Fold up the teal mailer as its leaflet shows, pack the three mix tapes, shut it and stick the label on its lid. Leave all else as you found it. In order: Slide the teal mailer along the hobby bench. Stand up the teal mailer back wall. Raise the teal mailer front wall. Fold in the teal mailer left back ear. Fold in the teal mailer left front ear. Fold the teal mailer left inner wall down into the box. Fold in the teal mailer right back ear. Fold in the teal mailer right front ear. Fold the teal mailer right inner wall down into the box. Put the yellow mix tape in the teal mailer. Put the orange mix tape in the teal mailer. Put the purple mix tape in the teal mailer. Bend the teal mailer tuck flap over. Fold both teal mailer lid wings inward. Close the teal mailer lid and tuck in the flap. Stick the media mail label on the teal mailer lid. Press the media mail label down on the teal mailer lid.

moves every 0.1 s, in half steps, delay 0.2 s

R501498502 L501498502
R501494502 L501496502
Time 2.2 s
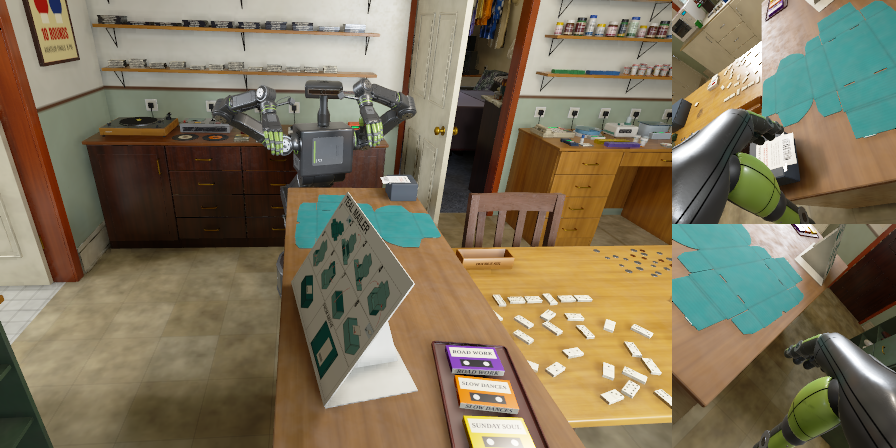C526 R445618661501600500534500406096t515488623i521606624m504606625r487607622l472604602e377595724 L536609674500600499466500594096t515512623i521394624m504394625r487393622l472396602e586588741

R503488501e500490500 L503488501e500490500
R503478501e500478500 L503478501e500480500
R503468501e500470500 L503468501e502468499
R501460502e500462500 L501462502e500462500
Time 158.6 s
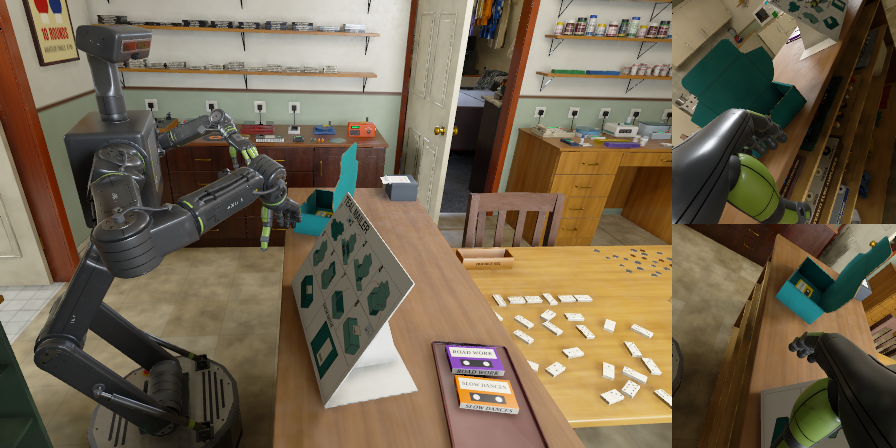C526 R469620469494600498522503598096t515479618i521615618m504616620r487616616l472613596e423584389 L422627613519597484426525563072t515497624i521410625m504410625r487409622l473408608e328615630

B503434500
B503433500
B503432500
B503432499
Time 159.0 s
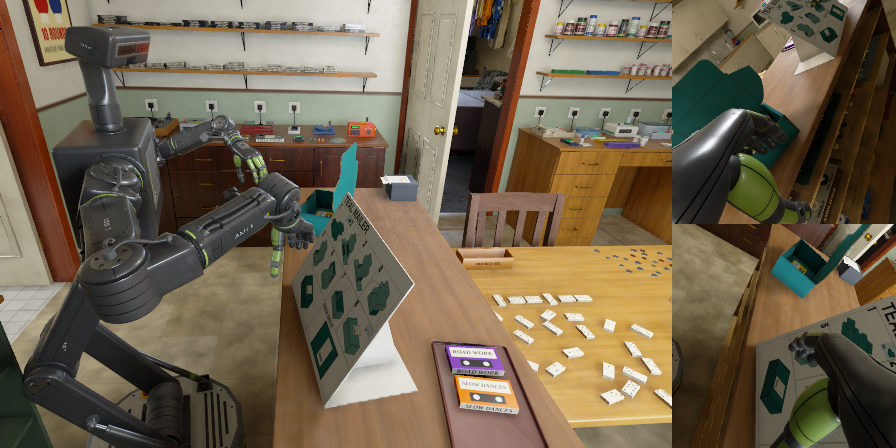C526 R479620442494600498522503598096t515479618i521615618m504616620r487616616l472613596e432584362 L431627586519597484426525563072t515497624i521410625m504410625r487409622l473408608e338615604

B503432499
B503432500
B503434500
B503436499
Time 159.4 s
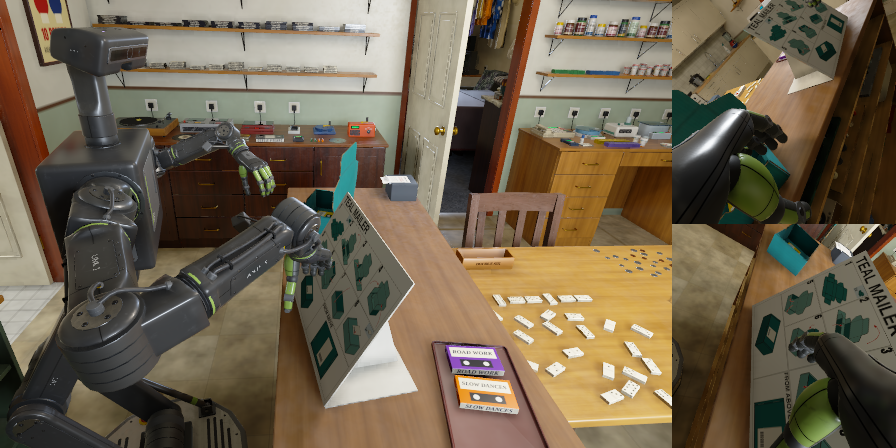C526 R489620414494600498522503598096t515479618i521615618m504616620r487616616l472613596e442584334 L442627558519597484426525563072t515497624i521410625m504410625r487409622l473408608e348615576

B502438499
B502440500
B502444500
B503447500
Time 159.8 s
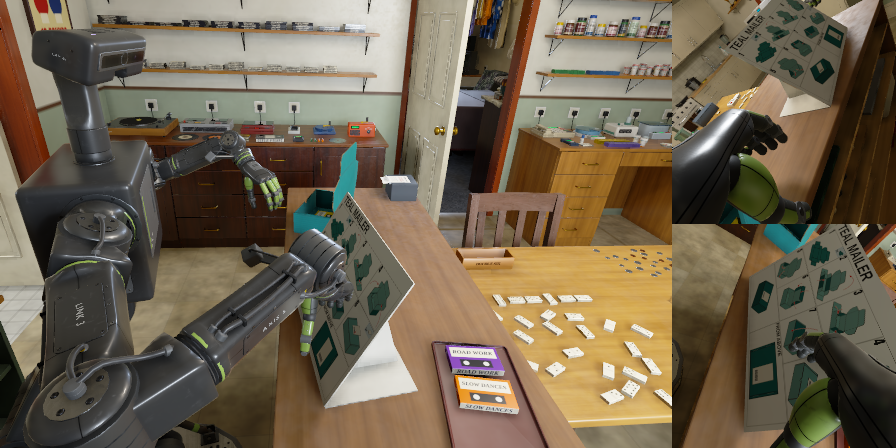C526 R498620388494600498522503598096t515479618i521615618m504616620r487616616l472613596e451584308 L451627532519597484426525563072t515497624i521410625m504410625r487409622l473408608e358615550

B502451500
B502455500
B502460499
B502464499
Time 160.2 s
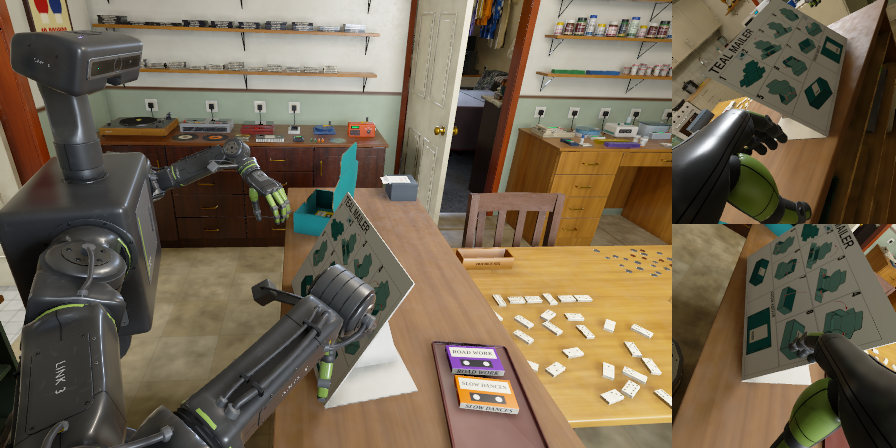C526 R506620367493600498522503598096t515479618i521615618m504616620r487616616l472613596e458584288 L459627511519597484426525563072t515497624i521410625m504410625r487409622l473408608e365615530

B501469500
B501474500
B501480500
B501485500
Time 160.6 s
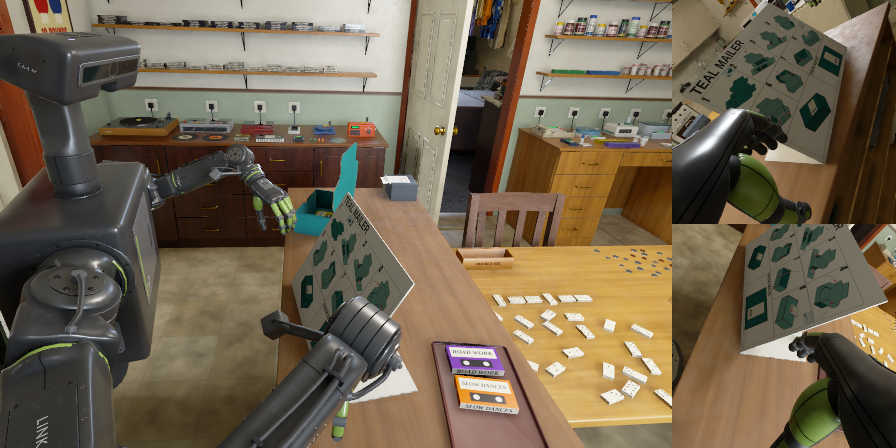C526 R510620354493600499522503597096t515479618i521615618m504616620r487616616l472613596e463584275 L464627498519597484427525563072t515497624i521410625m504410625r487409622l473408608e370615517

B500491500
hold
hold
hold
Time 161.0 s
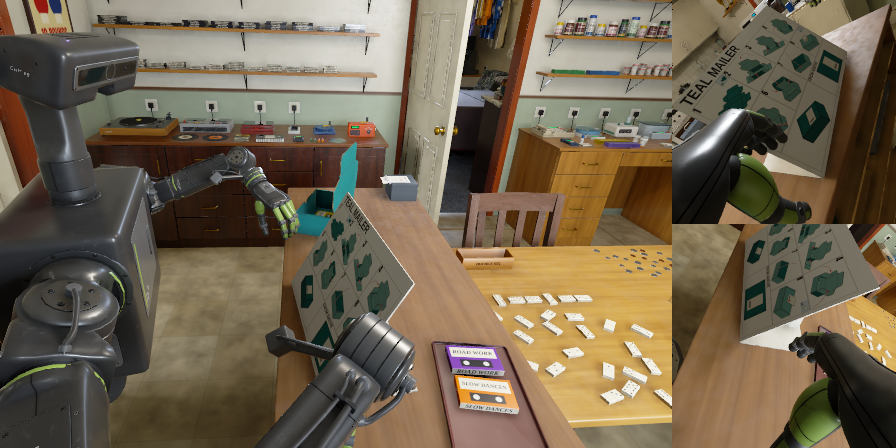C526 R512620350493600498522503597096t515479618i521615618m504616620r487616616l472613596e465584270 L465627494519597484427525563072t515497624i521410625m504410625r487409622l473408608e371615513

hold
hold
hold
R528508509503514501500
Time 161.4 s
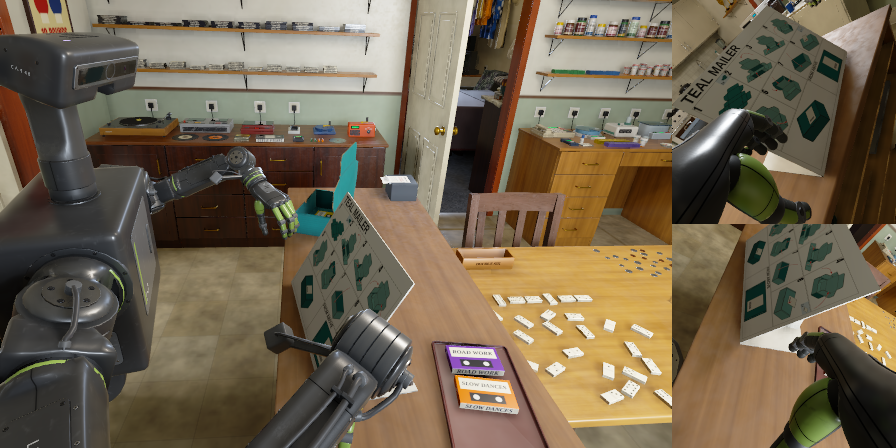C526 R511620350494600498522503597096t515479618i521615618m504616620r487616616l472613596e464584271 L465628495519597484427525563072t515497624i521410625m504410625r487409622l473408608e371615513

R559518521503530501500
R573524529503536501500
R573524529503536501500
R572524527503534501500
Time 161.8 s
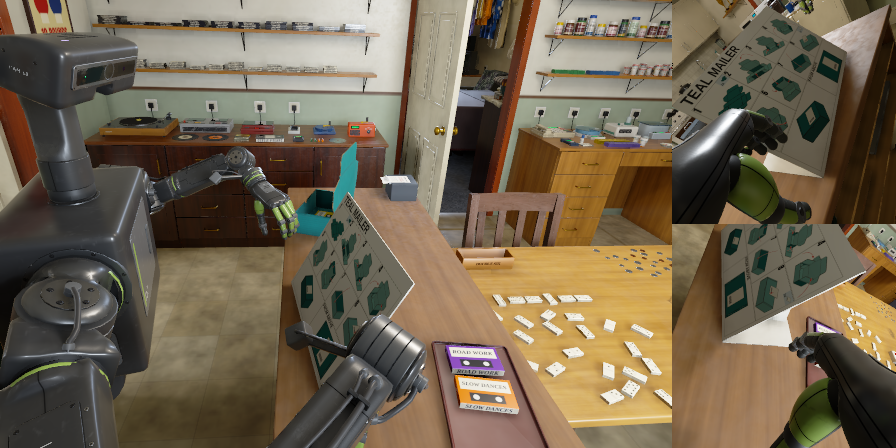C526 R520623353493600500536502593096t515479618i521615618m504616620r487616616l472613596e468585273 L465627495519597484427525563072t515497624i521410625m504410625r487409622l473408608e371615513

R571522526504534500500
R571522526504536500500
R571522526504536500500
R571522526503536501500
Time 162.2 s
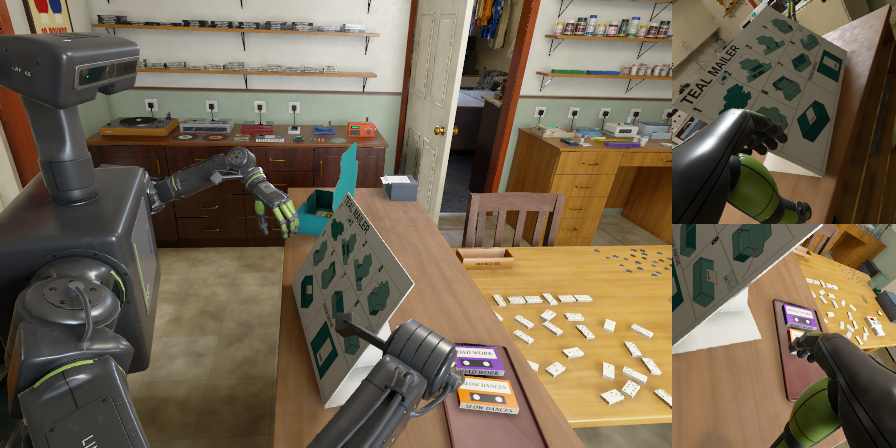C526 R536629359492600505558501581096t515479618i521615618m504616620r487616616l472613596e476590279 L465628495519597484427525563072t515497624i521410625m504410625r487409622l473408608e371615513

R571522526503536501500e535512540
R569522527503536498500e538508545
R571522526503536498500
R571522526503536501500
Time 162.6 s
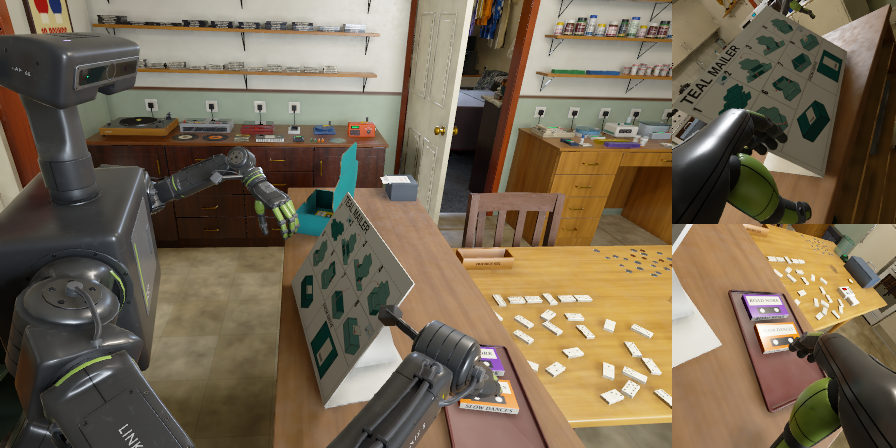C526 R552634364492599509578500563096t515479618i521615618m504616620r487616616l472613596e485594288 L465628495519597484427525563072t515497624i521410625m504410625r487409622l473408608e371615513

R571522526503536501500
R569522527503536498500
R571522526503534498500
R571520526504534500500
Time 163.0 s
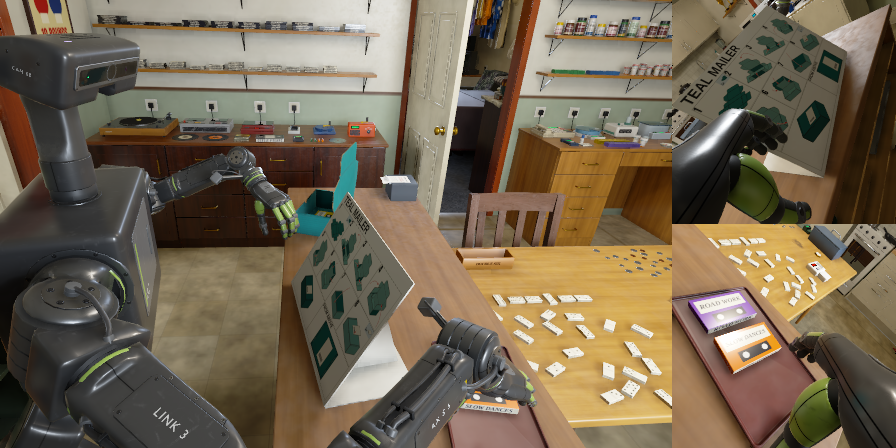C526 R567640370494599513592500540096t515479618i521615618m504616620r487616616l472613596e492597299 L465627495519597484427525563072t515497624i521410625m504410625r487409622l473408608e371615513

R567522530503536501500
R544524544502536499500
R517528560501536497500
R490530573501536497500e515510568
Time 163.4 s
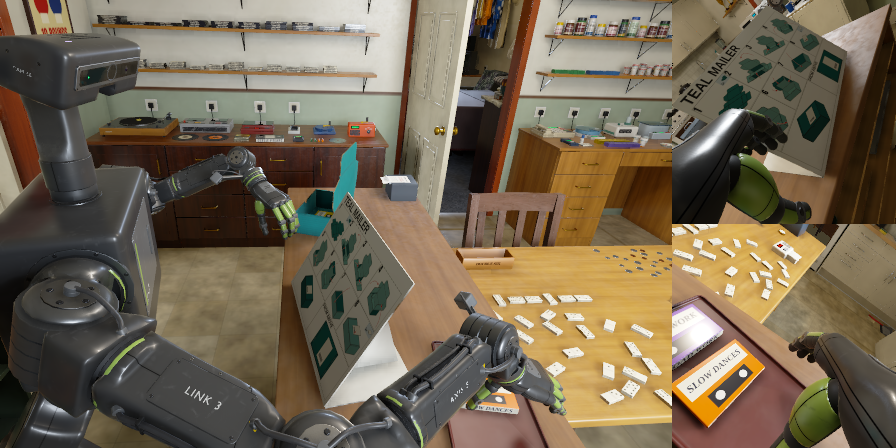C526 R583646378497598517599501512096t515479618i521615618m504616620r487616616l472613596e500600318 L465628495519597484427525563072t515497624i521410625m504410625r487409622l473408608e371615513

R476530577501534497500
R481516551501520497500
R490506518
R498498497500502500500
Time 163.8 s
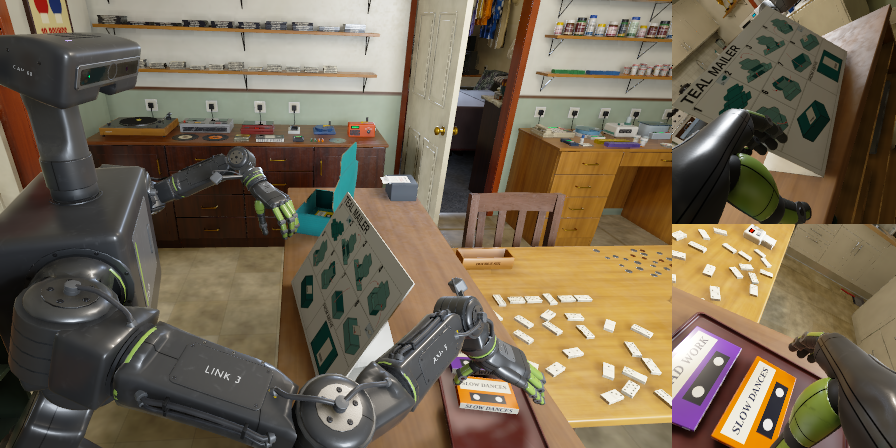C526 R581652393502598517599500489096t515479618i521615618m504616620r487616616l472613596e502603330 L465628495519597484427525563072t515497624i521410625m504410625r487409622l473408608e371615513

hold
hold
R497518499
R497536499
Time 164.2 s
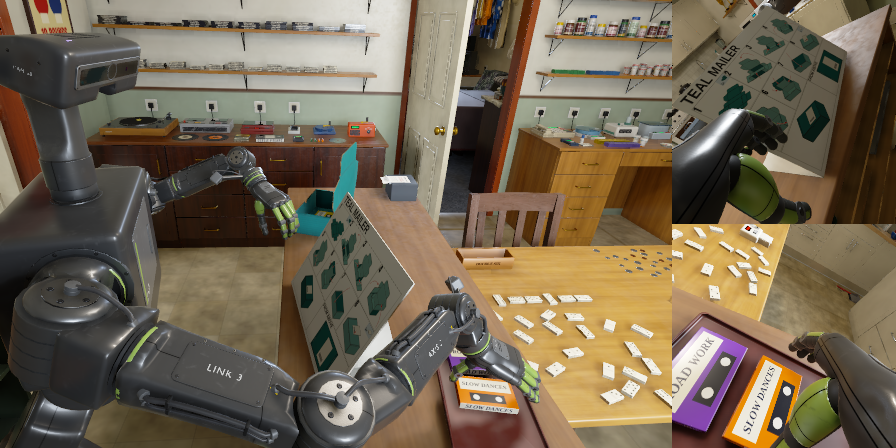C526 R580652392502599517599500488096t515479618i521615618m504616620r487616616l472613596e502603330 L465628495519597484427525563072t515497624i521410625m504410625r487409622l473408608e371615513

R496538498
R499524498
R498512497
hold
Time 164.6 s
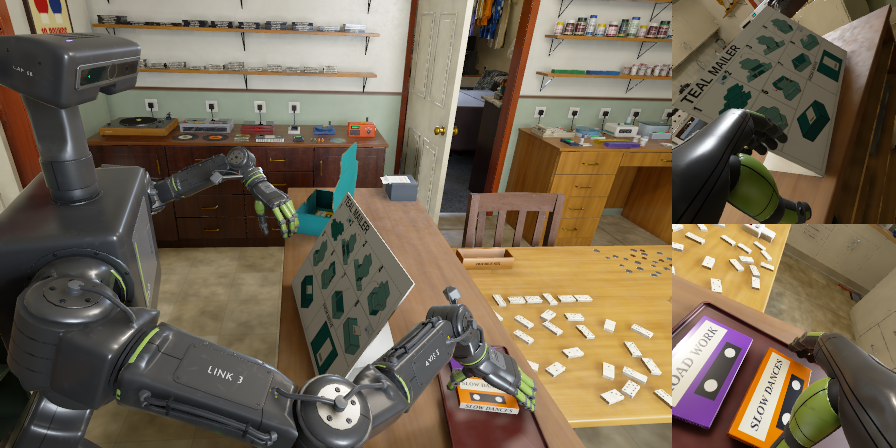C526 R580659393502599517599500489096t515479618i521615618m504616620r487616616l472613596e501606331 L465628495519597484427525563072t515497624i521410625m504410625r487409622l473408608e371615513

hold
R499498498t500505503i500494504m500494504r500494504l500494504
Rt500511506i500489506m500487505r500488506l500489508
R499498498i500488506r500488505l500490507
Rt500505502i500494503m500493503r500495502l500496503
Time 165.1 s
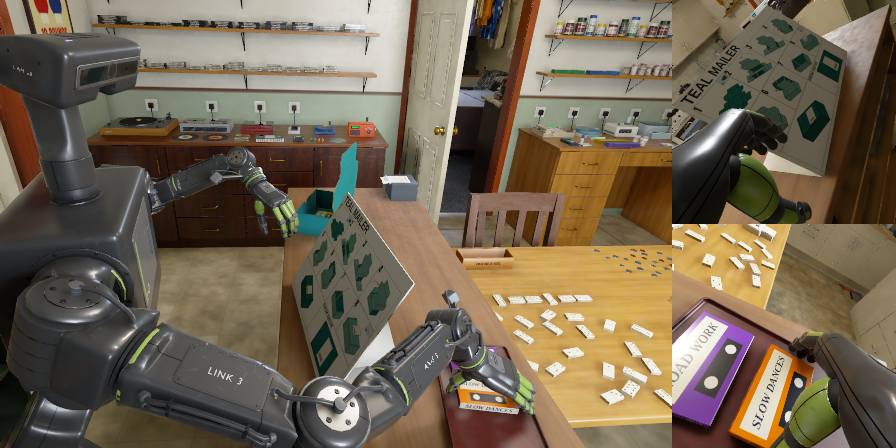C526 R580660393502599517599500489096t515479618i521614619m504615621r487615617l472612597e501606331 L465628495519597484427525563072t515497624i521410625m504410625r487409622l473408608e371615513

Rt501498499i501500500m500496502r500502499l500497501
Rm500496501
Rt500499499m500495501
Ri500501499r500502500l500502499
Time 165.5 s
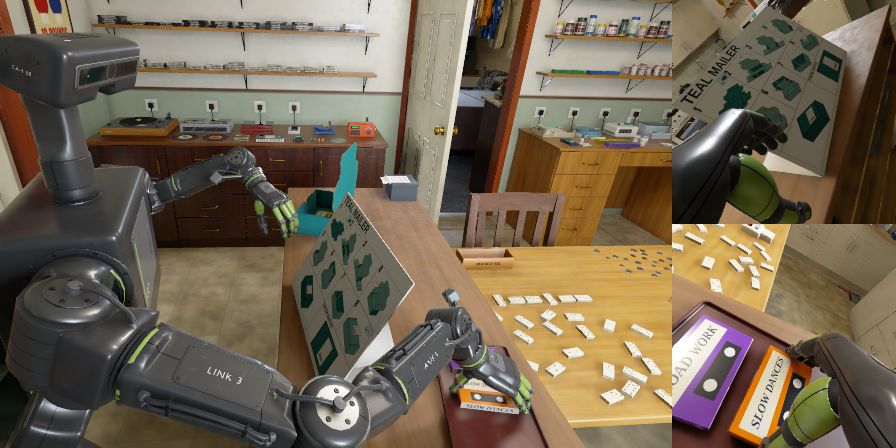C526 R581659393503598517599499488096t515483621i521608623m504608625r487607621l472603603e501606331 L465628495519597484427525563072t515497624i521410625m504410625r487409622l473408608e371615513

hold
hold
hold
Rl500504498
Rt500506502i499496501m500499500r500498501
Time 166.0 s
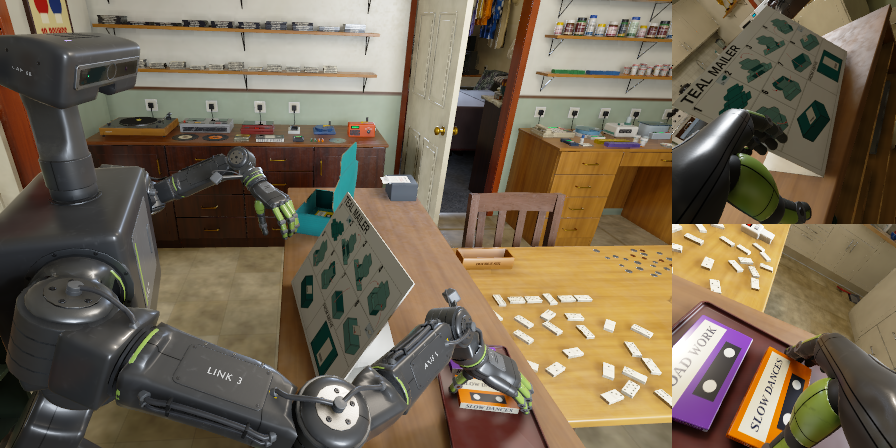C526 R581659393504598517599498488096t515482620i521606624m504607625r487610620l472603602e501606331 L465628495519597484427525563072t515497624i521410625m504410625r487409622l473408608e371615513

Rt500512503i499493502m500498500r500497501l500502499
Rt500516504i500491503m500496501r500496501l500498501
Rt500514503
Rt500512503i500490503
Ri499488504m500495501r500497501l500501499
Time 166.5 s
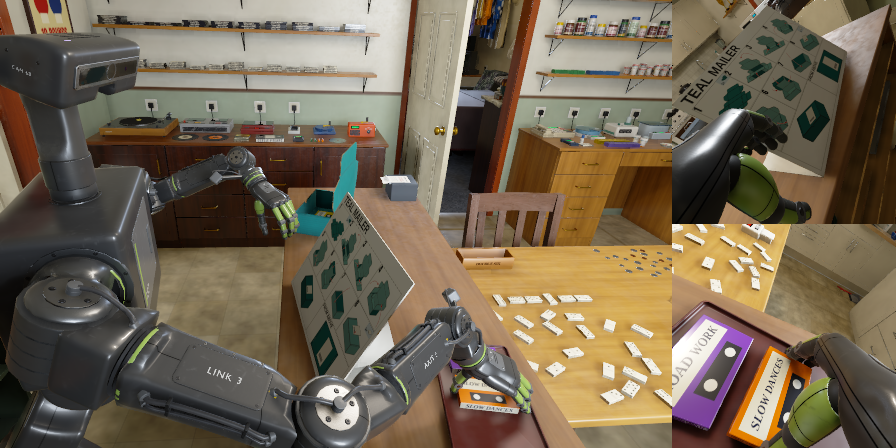C526 R580659393503598517599499489096t515486622i521607624m504606625r487607621l472605602e501606331 L465628495519597484427525563072t515497624i521410625m504410625r487409622l473408608e371615513

R498502497l500502499
R499482494
R502460487501496502500i500490503m500496501
R514444457501482502500i500490503m500497500r500499500l500498501
R520444423499470503500
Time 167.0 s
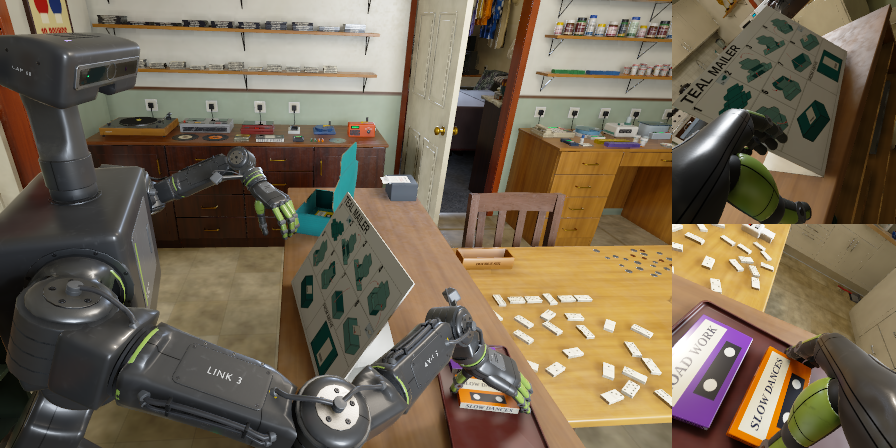C526 R581657392503599517599499489096t515485621i521605624m504605625r487605622l472607601e502605330 L465628495519597484427525563072t515497624i521410625m504410625r487409622l473408608e371615513

R509450416501464502500e490472427
R485460432502462499500l500501499e484480426
R456470454502462499500e477490425
R431478469500462500500e470496425
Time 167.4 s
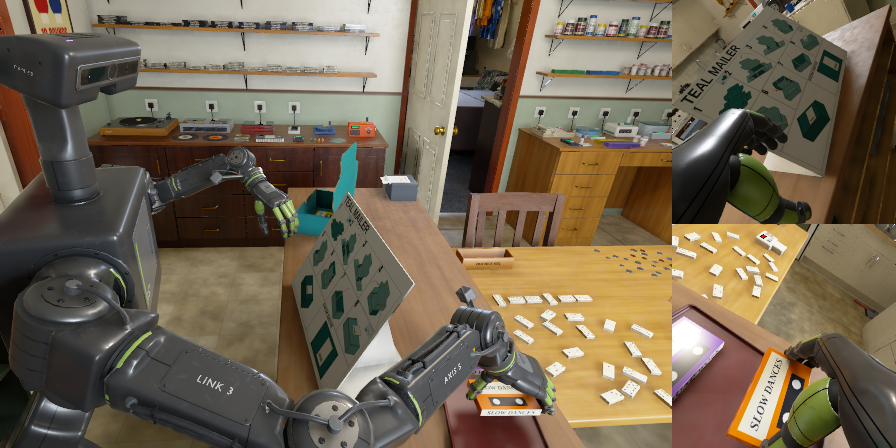C526 R583647380498598517600500508096t515485621i521605624m504605625r487605622l472605602e501600319 L465627495519597484427525563072t515497624i521410625m504410625r487409622l473408608e371615513

R420480475500462500500e467496429
R420480475502462499500e465494432
R422480474503462501500e463492438
R422482474501462502500e465488444
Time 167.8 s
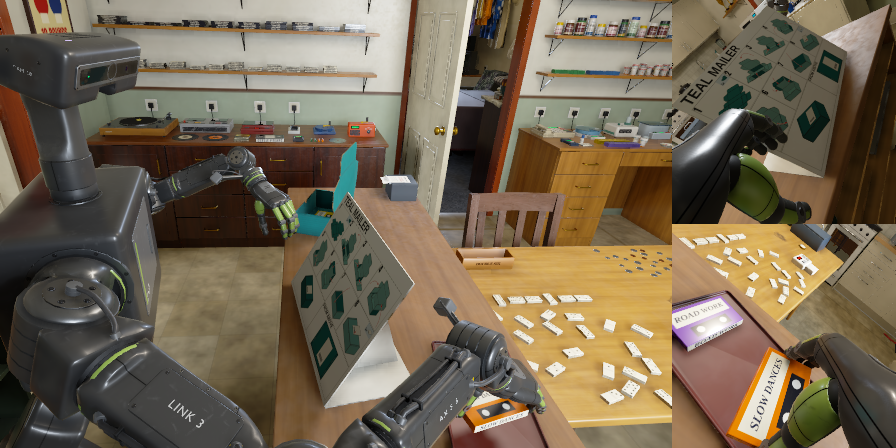C526 R568641372495598517592499539096t515485621i521605624m504605625r487605622l472606601e492598299 L465628495519597484427525563072t515497624i521410625m504410625r487409622l473408608e371615513

R420482475501462502500
R420482475501462502500
R420480475501462502500
R421480477500462500500
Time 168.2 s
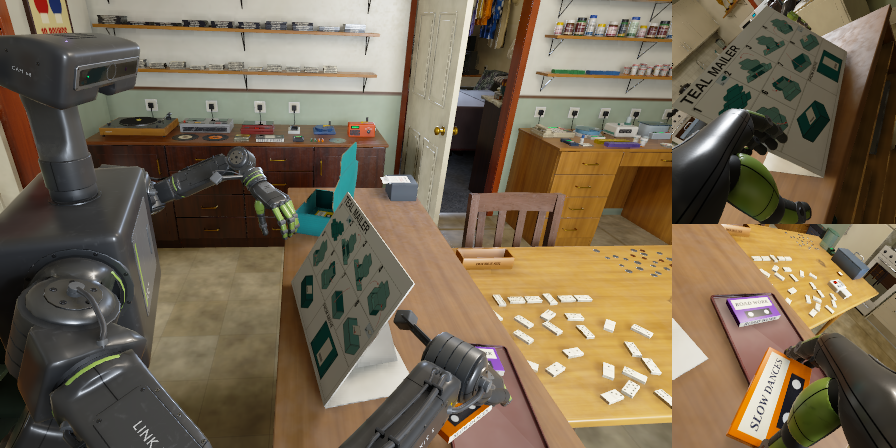C526 R553638367491598516580497560096t515485621i521605624m504605625r487605622l472606601e486596290 L465628495519597484427525563072t515497624i521410625m504410625r487409622l473408608e371615513

R421480477502462499500
R420482475501462502500
R420482475501462502500
R420482475501460502500
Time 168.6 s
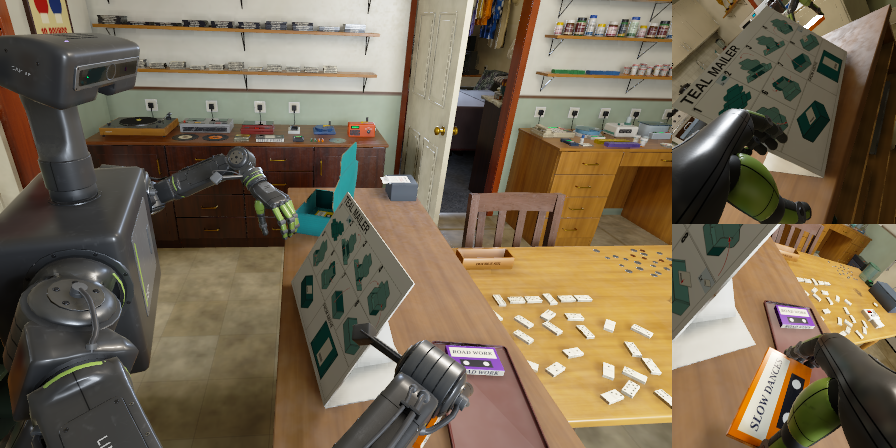C526 R534633362488598513557496582096t515485621i521605624m504605625r487605622l472606601e476592279 L465627495519597484427525563072t515497624i521410625m504410625r487409622l473408608e371615513

R421480477501460502500t499512503r501498501l500501500
R421480477501462502500
R420480475500462500500
R426484476500464500500r500499500l500498501
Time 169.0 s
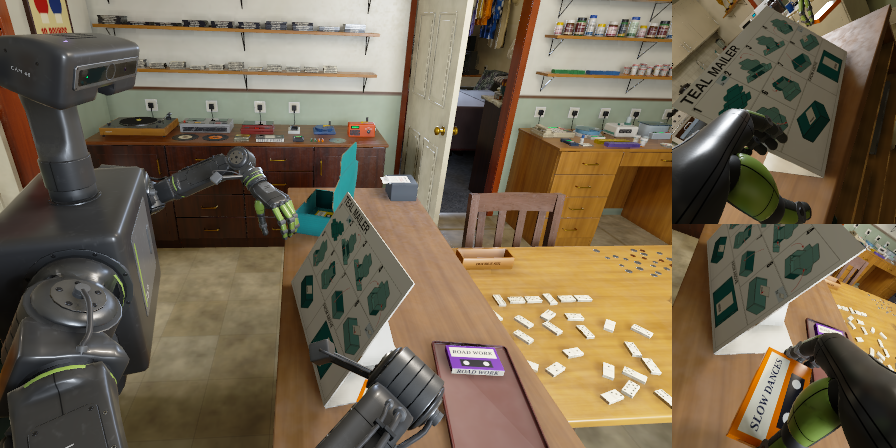C526 R519630357485598510534495594096t515484621i521605624m504605625r487605622l472607601e470590274 L465627495519597484427525563072t515497624i521410625m504410625r487409622l473408608e371615513

R452490486501478502500
hold
R499498498
Rt500512503l500501499
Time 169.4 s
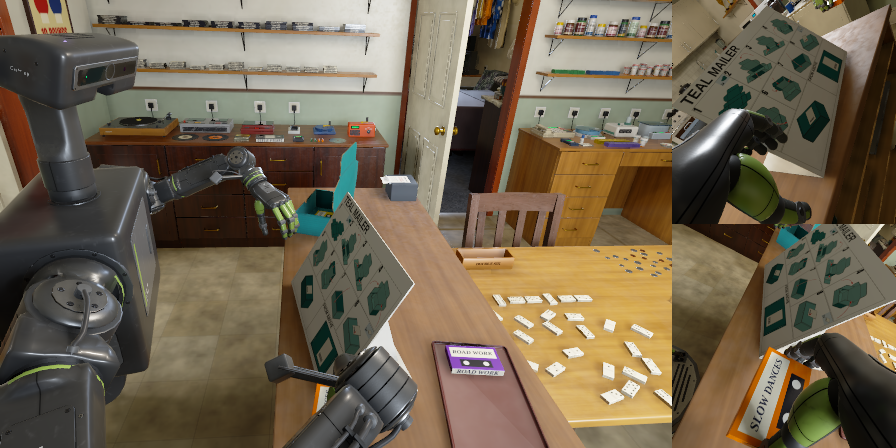C526 R505627353484598507511494599096t514484621i522605624m504605625r488605622l472605601e463586270 L465627495519597484427525563072t515497624i521410625m504410625r487409622l473408608e371615513

hold
hold
B500502500
B500505500
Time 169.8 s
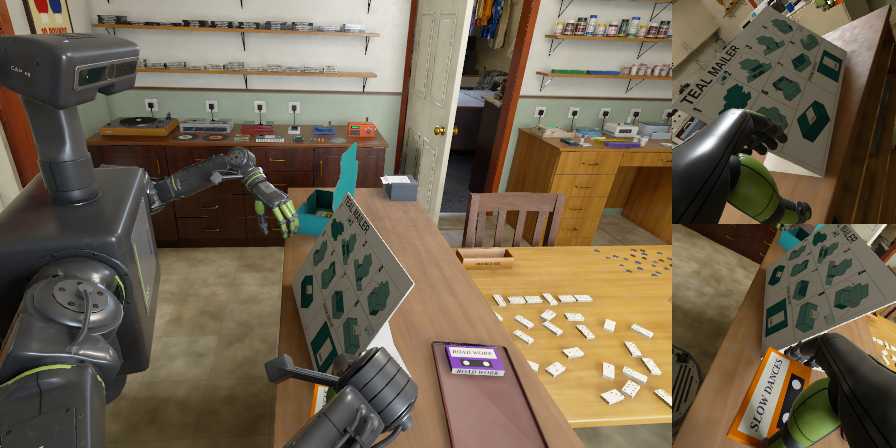C526 R505627353483598507511494599096t515484622i522605624m504605625r488605622l472606601e464586270 L465627495519597484427525563072t515497624i521410625m504410625r487409622l473408608e371615513

Rt500507501i500493502m500499500l500501500 B500511500
Rt500505501i500494502 B499517500
Rt500503501i500495502m500500501r499500500 B499523500
Rt500507502i499492503m500498501r499499500l500498501 B499528500
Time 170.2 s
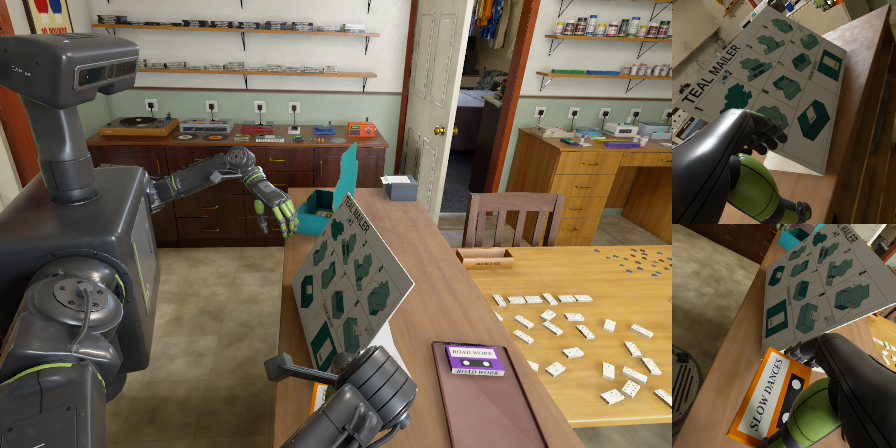C526 R505627355483598508511494599096t515485621i522606624m504605625r488606622l472607600e462586274 L464627497519597484427525563072t515497624i521410625m504410625r487409622l473408608e370615517

Rt500513503i499491502r500498500l500497502 B499534500
Rl500499501 B499539500
Ri500490503m500497500r501497501 B499543499
Rt498509502i500488504m500495501r501495501l500499501 B498547499
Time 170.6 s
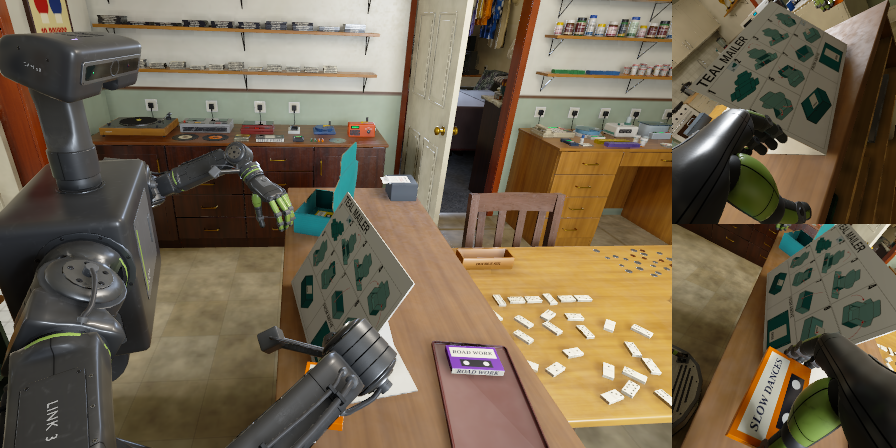C526 R501627366483598507511494599096t515485622i521606624m504605625r487605621l472606601e459586284 L460627508519597484427525563072t515497624i521410625m504410625r487409622l473408608e367615526

Rt498507502 B498551500
Rt497506501i500490503m500496500r500496501 B498555500
Rt498507501m500498500 B498558500
Rt499507501i500494502l500501500 B498561499
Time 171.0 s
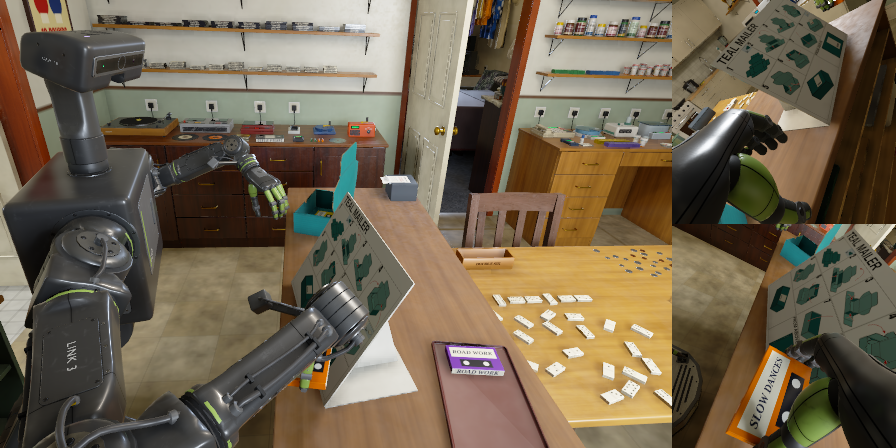C526 R493627388483598507511494599096t516484622i522605624m504605626r487605621l472604602e450586308 L453627529519597484427525563072t515497624i521410625m504410625r487409622l473408608e358615551

Ri500492502 B498563500
Rt499510502i499490503m500497500 B498565500
Rl500499501 B498567500
Rr500496501l500499501 B498567499
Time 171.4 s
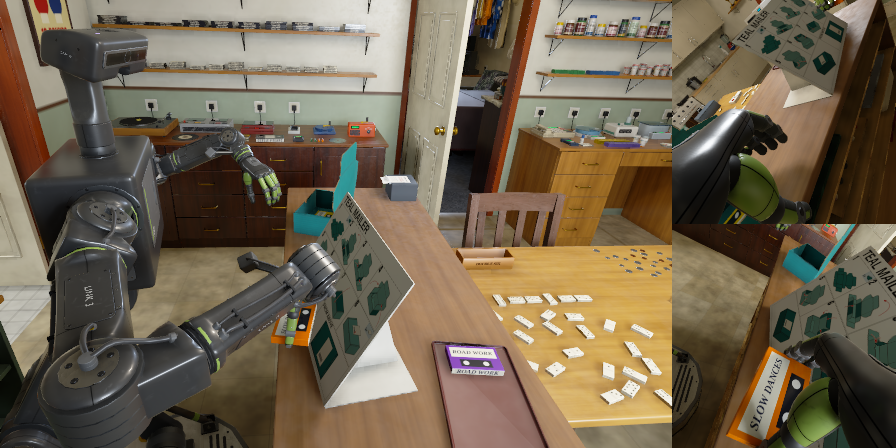C526 R485627410483598507511494599096t515485621i522606624m504605625r487605621l472604603e443586327 L445627551519597484427525563072t515497624i521410625m504410625r487409622l473408608e352615570

Ri500489503 B498567499
B497567500
Rt498510502l499499501 B497567500
B498565499
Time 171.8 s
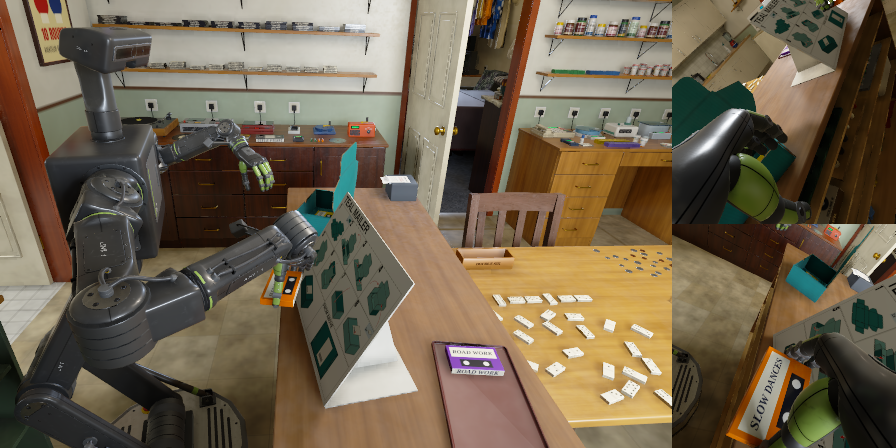C526 R475627441483598507511495599096t515485621i521606624m504605625r487605622l473601604e431586362 L435627582519597484427525563072t515497624i521410625m504410625r487409622l473408608e340615605

B498563499
B498561500
B498559500
B498556500
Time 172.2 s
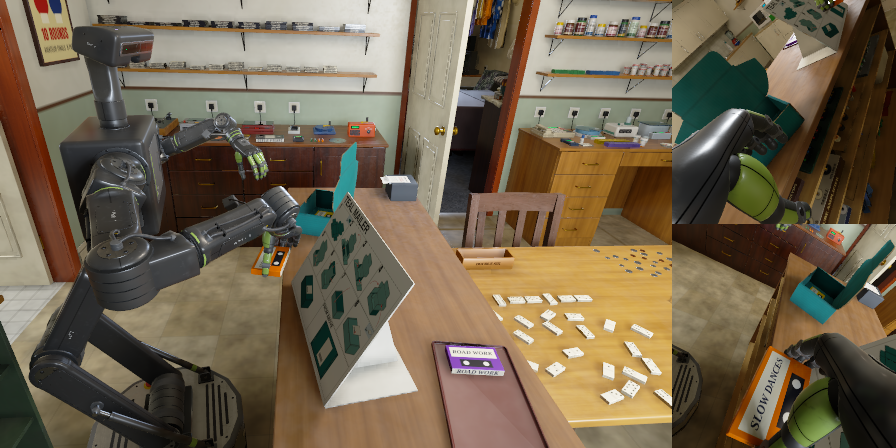C526 R466627464483598507511495599096t515485621i522606624m504605625r487605621l472600604e424586381 L427628606519597483427525563072t515497624i521410625m504410625r487409622l473408608e334615625

B498552499
B498547500
B499543500
B499539500
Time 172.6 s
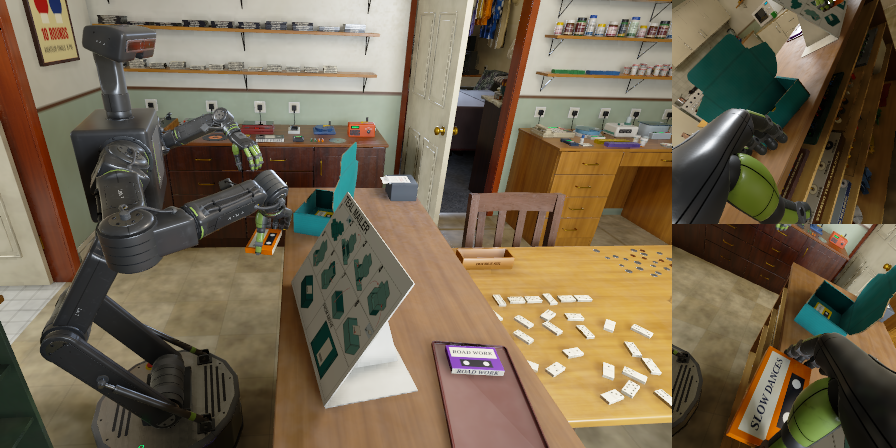C526 R457627490483598507511495599096t515485621i522606624m504605625r487605621l472601604e415586409 L418628632519597483427525564072t515497624i521410625m504410625r487409622l473408608e324615652

B499534499
B499528500
B499523500
B499518500
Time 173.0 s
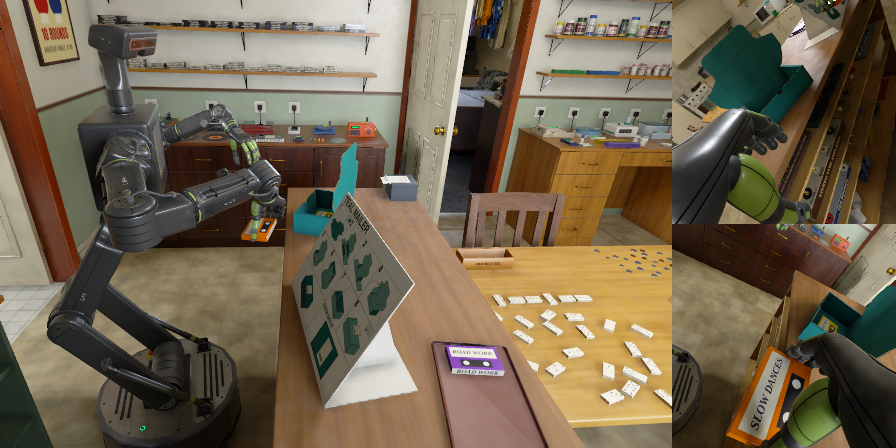C526 R452627505483598507512495599096t515485621i522606624m504605625r487605621l472601604e410586423 L413628647519597483427525564072t515497624i521410625m504410625r487409622l473408608e319615667

Rt498509502m501496501r501496501l500501500 B500512500
hold
hold
Rm500496501r500496501l501500500
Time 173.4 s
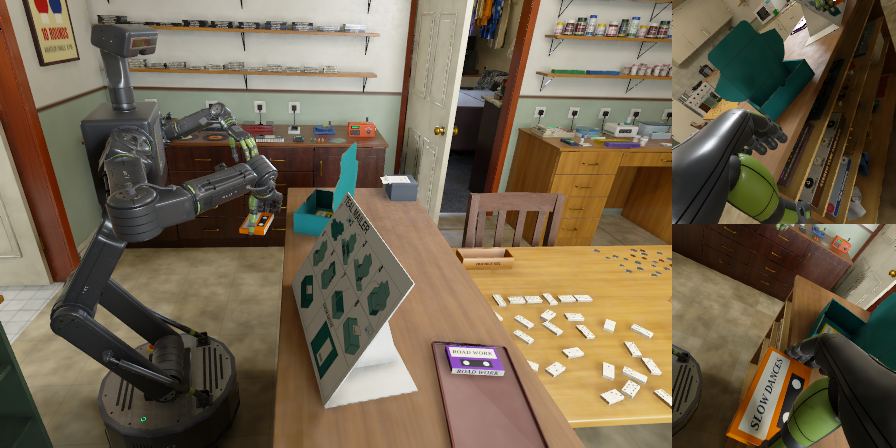C526 R450627512483598507511495599096t515485621i522605624m505605625r487605622l472601604e408586429 L411628653519597483427525563072t515497624i521410625m504410625r487409622l473408608e318615672

hold
hold
hold
R516500544499510498500
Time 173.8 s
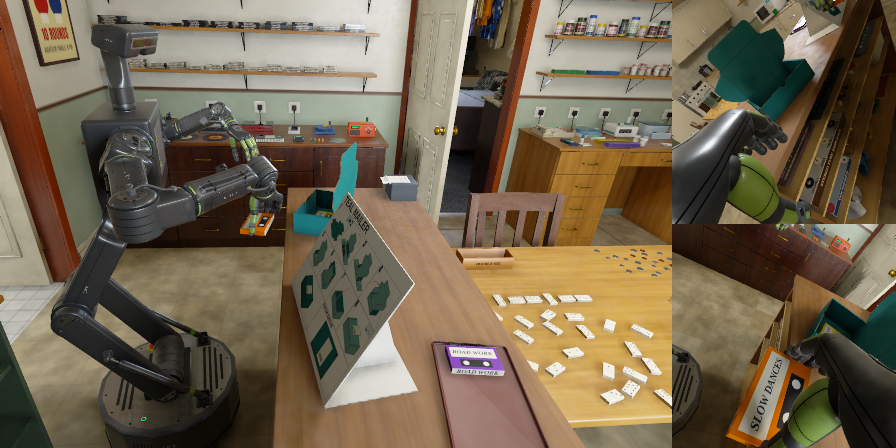C526 R451627511483598507512494599096t515485621i522605624m505605626r487605622l473600605e408586428 L411627652519597484427525564072t515497624i521410625m504410625r487409622l473408608e318615672

R537504583496522498500
R545506601496526498500
R545506601495526496500t500510503i499490503l499500500
R543506600495526496500
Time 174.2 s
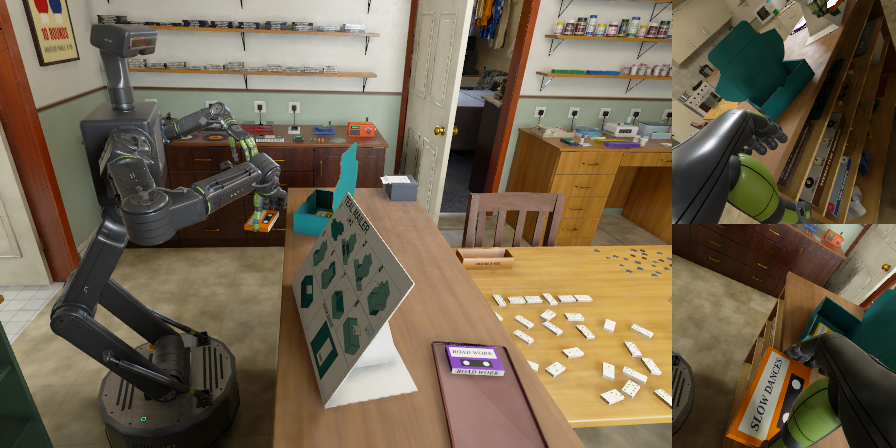C526 R456628522484598507521496598096t515485621i522605624m505605626r487605622l473600604e419592436 L411627653519597484427525564072t515497624i521410625m504410625r487409622l473408608e318615672

R542506598495526496500
R542504598497526495500
R543504597497522495500t500512503i500492502m500498500e559508588
R550506593497508495500e554502591
